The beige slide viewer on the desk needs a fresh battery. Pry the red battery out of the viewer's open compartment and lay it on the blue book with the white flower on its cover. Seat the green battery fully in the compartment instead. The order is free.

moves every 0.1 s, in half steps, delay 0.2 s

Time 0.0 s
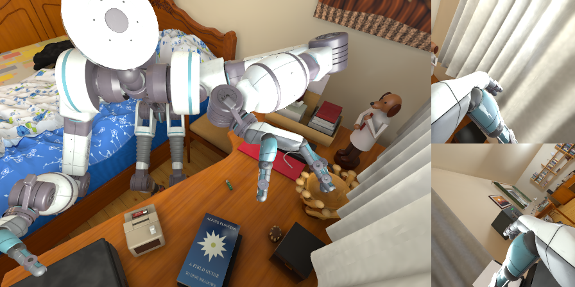C548 R400632273568502427431469435119t521486652i530630654m506630655e347731394 L547606315516545412402513489119t521513652i530370654m506370654e597584430

hold
R500498500e508500500 L500498500
R500490500e525498501 L500490500e497480505
R500480500e538492503 L501480502e492462509
R501470502e541484505 L501470502e491450511
R501464502e541474505 L499464502e491442511
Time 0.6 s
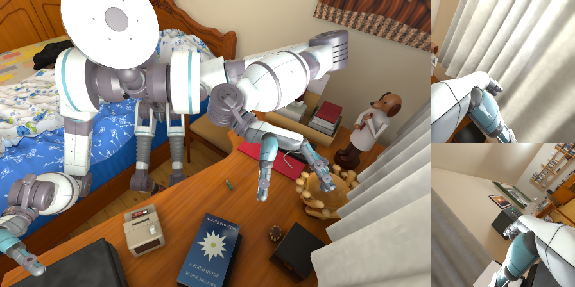C548 R400631273568501427431469435119t521486652i530630654m506630655e350731394 L547604315516545412402513489119t521513652i530370654m506370654e597582430

R498456501e540466501 L501456502e491436511
R500448500e539462497 L500448500500500500500e489432512
R500444500e535460492 L500444500e489432512
R500448500e529460493 L498448501e489436512
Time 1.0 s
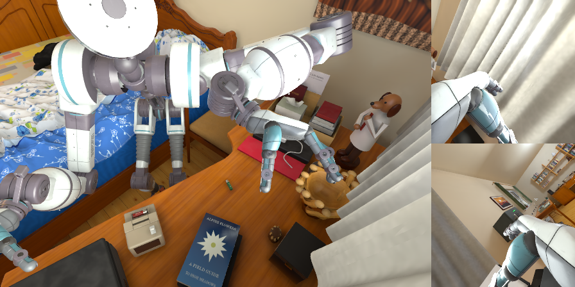C548 R400622273568501427431469435119t521486652i530630654m506630655e358725394 L547596316516545412402513489119t521513652i530370654m506370654e595570433

R500458500e521462502 L500458500e492444509
R500458500e520462503 L500458500e492444509
R500458500498500501500e518460503 L501458502e492444507
R500456500e520460503 L501456502498500501500e492444507
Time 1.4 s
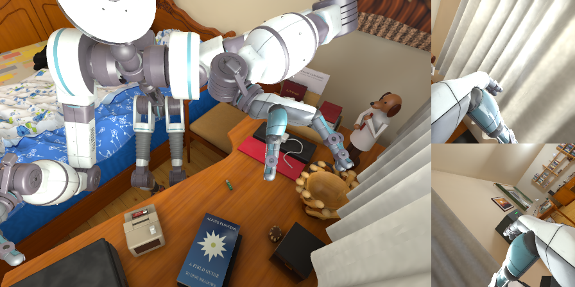C548 R400611273568501427431469435119t521486652i530630654m506630655e364716393 L547585316516545412402513489119t521513652i530370654m506370654e593557435

R500456500e519458501 L500454500e492444507
R500456500e517458501 L500456500e492444507
R500456500e517458501 L501456502e492442507
R500456500e515456502 L501456502e492442507
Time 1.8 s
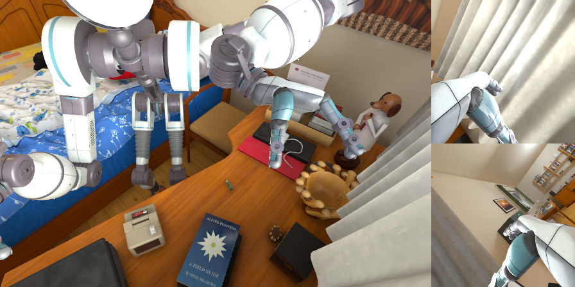C548 R400601273568501427431468435119t521486652i530630654m506630655e368708393 L547575316516544412401513488119t521513652i530370654m506370654e591545437

R501452502e515454502 L499454502e492440507
R501456502e514454506 L498456501e491440505
R500454500e516452506 L500454500e491438505
R500454500e516452506 L500452500e490436507
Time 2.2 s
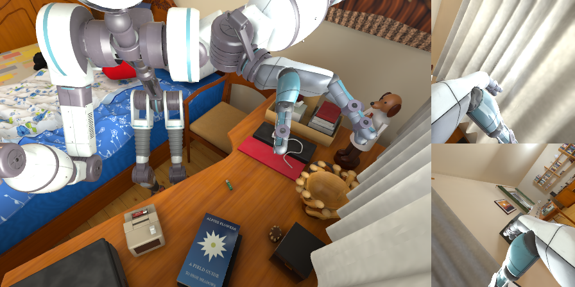C548 R400592274568501427431468435119t521486652i530630654m506630655e371698393 L547566316516544412401513488119t521513652i530370654m506370654e590532438

R500450500e516450506 L501452502e490436507
R498454501e514450511 L501454502e490434507
R499452502e514448511 L501452502498500501500e488430508
R501452502498500501500e516448512 L499452502e486430508
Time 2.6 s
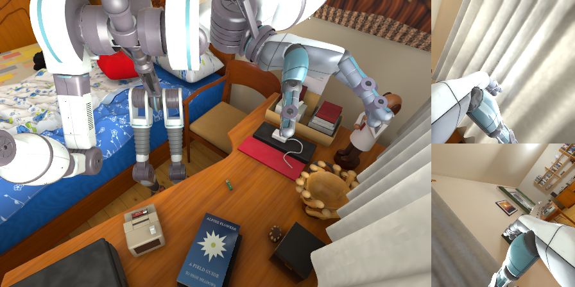C548 R400582274568501427431468435119t521486652i530630654m506630655e375688394 L547556316516544412402513488119t521513652i530370654m506370654e588519440

R500454500e516448512 L499454502e486430508
R502460499e515448514 L500458500e483430507
R500462500e515448516 L500462500e483432505
R500462500502500499500e518448518 L500462500e481432506
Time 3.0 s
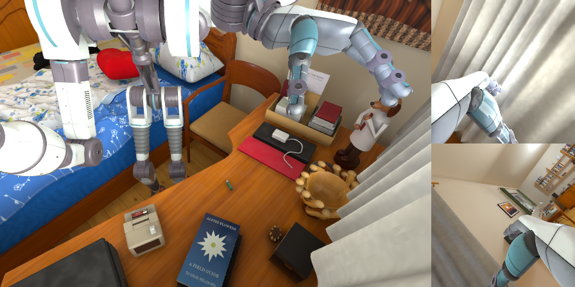C548 R400571274568500427431467436119t521486652i530630654m506630655e378677397 L547546316516543411402513488119t521513652i530370654m506370654e585504441

R500466500e516448520 L499464498502500499500e478430504
R500476500e516452527 L499474498e478432502
R499492496502500499500e516464527 L499488496e479446498
R499500496504500501500e517478516 L500496494502500499500e484466496
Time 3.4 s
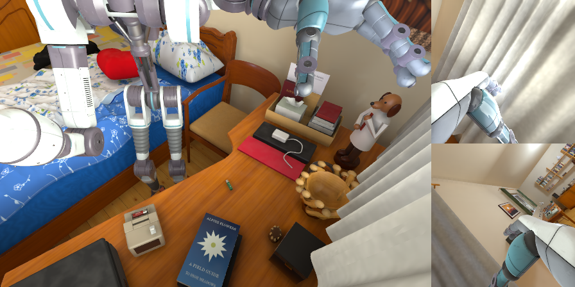C548 R400564274568500427431468436119t521486652i530630654m506630655e381665400 L547538316517544412402513488119t521513652i530370654m506370654e581489442

R501512496 L500506494504500501500e493486496
L501504496
hold
R501488502
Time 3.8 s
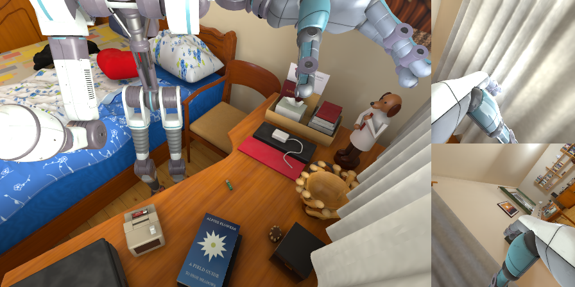C548 R400566273568502427431469435119t521486652i530630654m506630655e384660405 L547539315516546413402513488119t521513652i530370654m506370654e577481441

hold
hold
Li498500500m500510500
Li496500500m500537493
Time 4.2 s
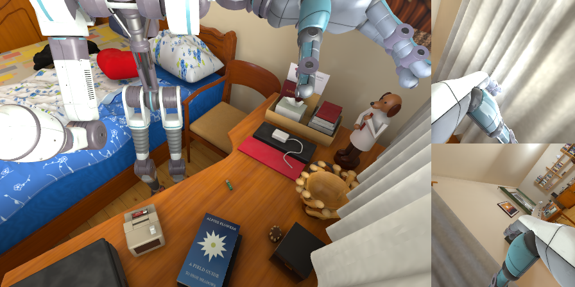C548 R400565273568502427431469435119t521486652i530630654m506630655e384661405 L547538315516546413402513488119t521513652i530370654m506370654e577481441

Li493500499m501565468
Li494500499m502561450
Lm504536448
Lm502512469
